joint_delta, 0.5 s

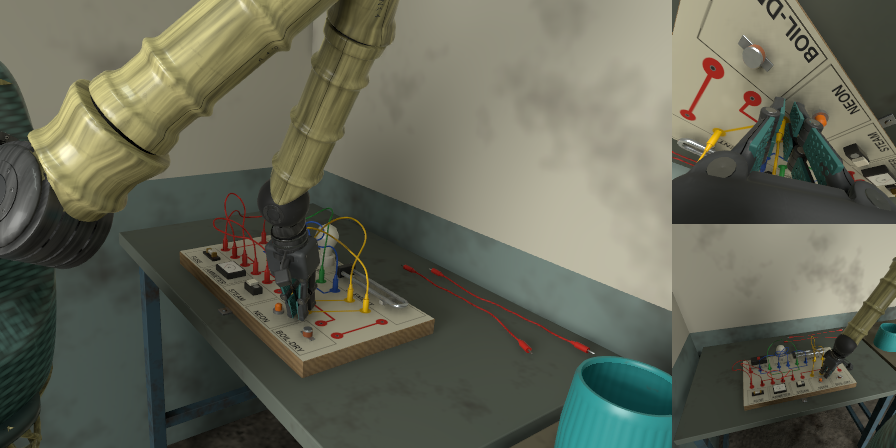R joints 152 37 -2 143 -123 -28 96, 508 -325 59, 31 0 -95, -2 100 -1, 10. Torso joints 574. Base. Camera -362 -818 566, 85 42 -33, 46 -89 5

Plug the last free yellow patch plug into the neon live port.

R501497498501497502504515 B500500500
